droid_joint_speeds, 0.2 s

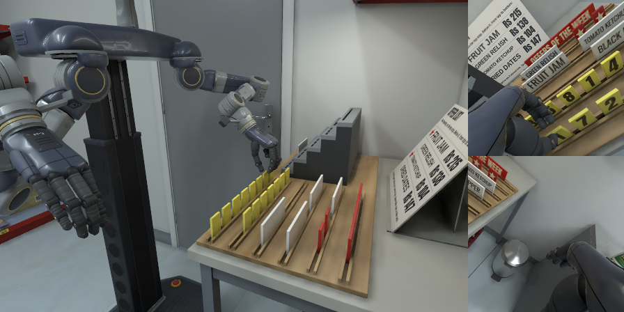R joints 105 45 -52 121 65 -101 -10, 320 -423 176, 0 0 -100, 100 0 0, 96, tips 15 -12 123, 21 106 124, 4 106 125, -13 107 122, -28 104 102. L joints 50 77 -110 126 26 -77 86, 420 135 82, 7 0 -100, -100 1 -7, 14, tips 15 -33 124, 23 -61 125, 6 -62 125, -10 -40 66, -22 -39 60. Torso joints 616. Base. Camera 729 -638 378, -46 84 -29, 88 47 -3

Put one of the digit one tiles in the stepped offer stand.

[0.00, 0.00, 0.00, 0.00, 0.00, 0.00, 0.00, 0.00, 0.000, 0.000, 0.000, 0.000, 0.000, 0.000, 0.000, 0.000, 0.000, 0.000, 0.000, 0.000, 0.000, 0.000, 0.000, 0.01, -0.12, -0.15, -0.09, -0.19, 0.07, 0.03, 0.93, 0.000, -0.012, 0.000, 0.000, 0.015, 0.000, 0.000, 0.019, 0.000, 0.000, 0.000, 0.000, 0.000, 0.000, 0.000, 0.000, 0.000, 0.000, 0.00]
